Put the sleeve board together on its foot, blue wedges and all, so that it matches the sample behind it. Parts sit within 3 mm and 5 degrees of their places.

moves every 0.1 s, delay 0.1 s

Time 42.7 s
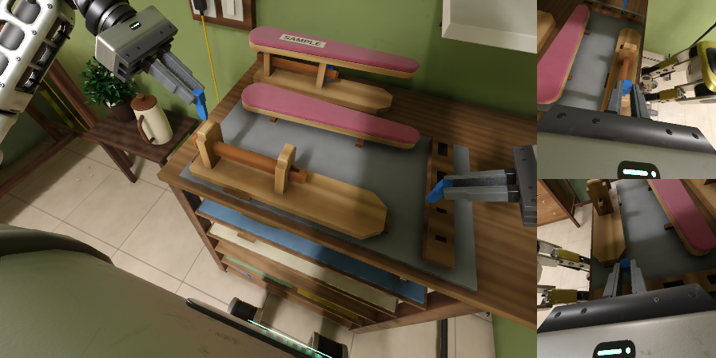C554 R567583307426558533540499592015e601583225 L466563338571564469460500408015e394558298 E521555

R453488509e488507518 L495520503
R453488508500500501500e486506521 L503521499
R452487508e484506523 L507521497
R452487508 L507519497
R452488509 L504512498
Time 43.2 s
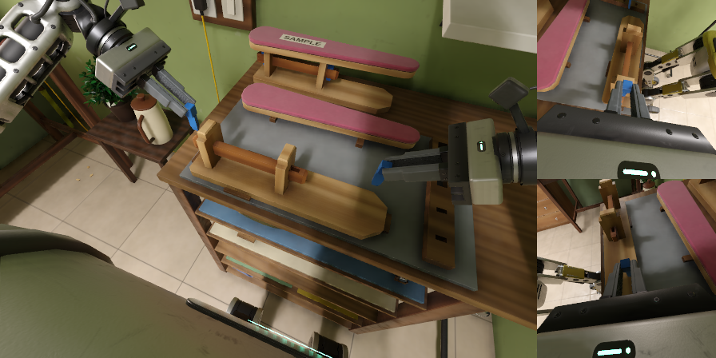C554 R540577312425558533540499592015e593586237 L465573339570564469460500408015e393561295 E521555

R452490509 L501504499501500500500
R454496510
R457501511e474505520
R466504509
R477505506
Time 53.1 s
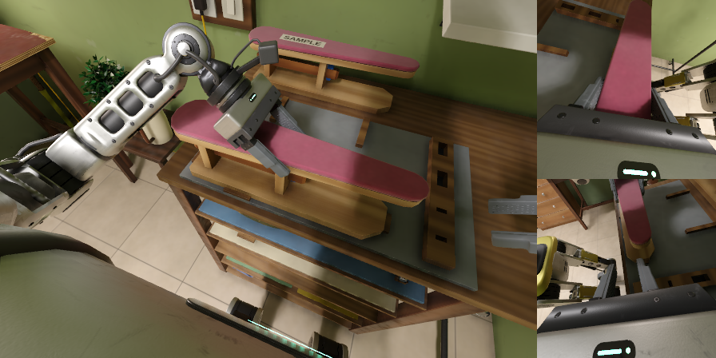C554 R567569283425557533540500591036e606579206 L510580319570565469460500409075e416577303 E521555

hold
L499501500
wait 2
L500501500500500500525
L500500500
hold
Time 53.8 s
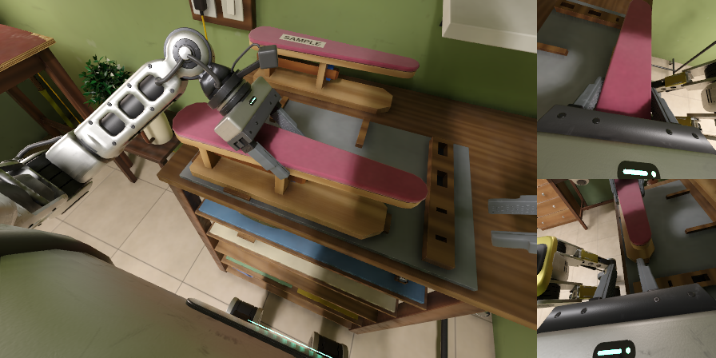C554 R567569283425557533540500591036e605579206 L510581319570565469460500408100e416577303 E521555

L499498500
L495492502
L490485504
L484475505
L479467506
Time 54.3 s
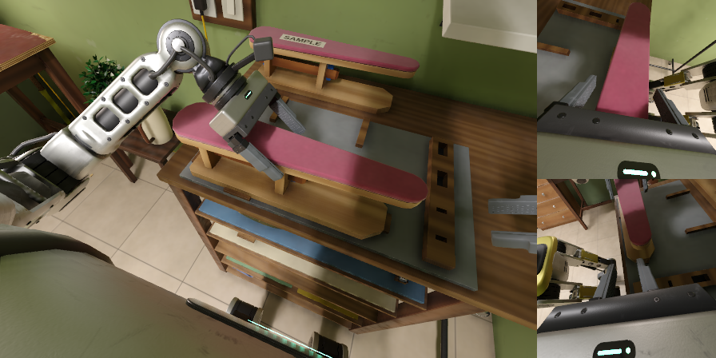C554 R567569283425557533540500591036e606579206 L507576320570565469460500408100e414574305 E521555

L475464503
L475466499
L480474497
L486483498
L493492499
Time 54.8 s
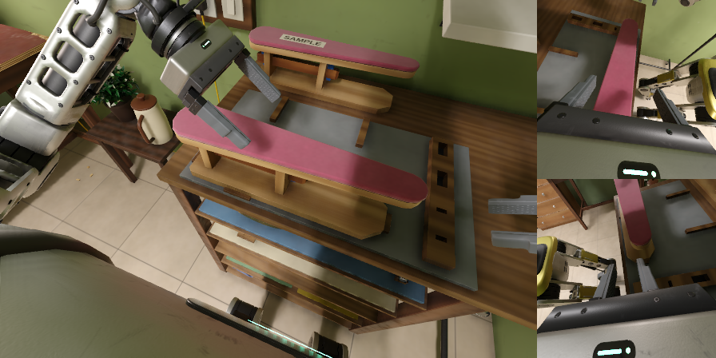C554 R567569283425557533540500591036e606579206 L495560321570565469460500408100e407566306 E521555

Le502501500
hold
hold
L500500500
hold
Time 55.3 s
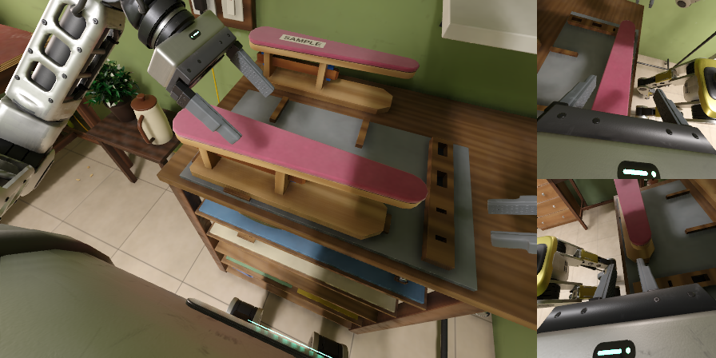C554 R567569283425557533540500591036e605579206 L494558321570565469460500409100e408566306 E521555

hold
hold
hold
hold
hold
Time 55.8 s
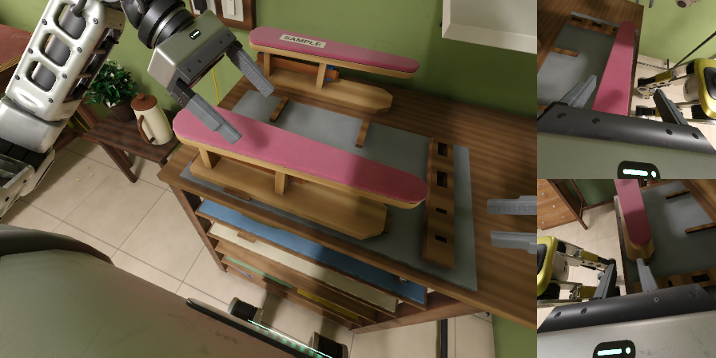C554 R567569283425557533540500591036e605579206 L494558321570565469460500409100e408566306 E521555

hold
hold
hold
hold
hold
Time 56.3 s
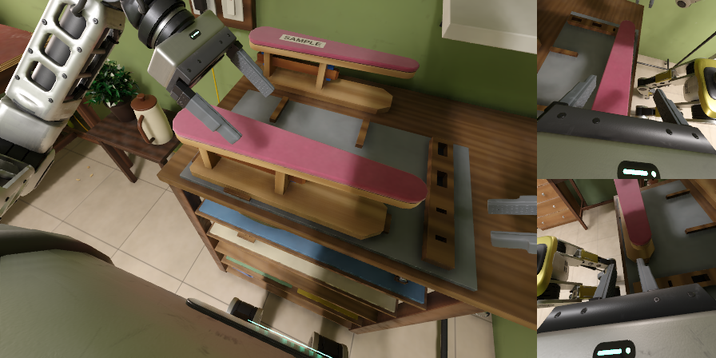C554 R567569283425557533540500591036e605579206 L494558321570565469460500409100e408566306 E521555

done
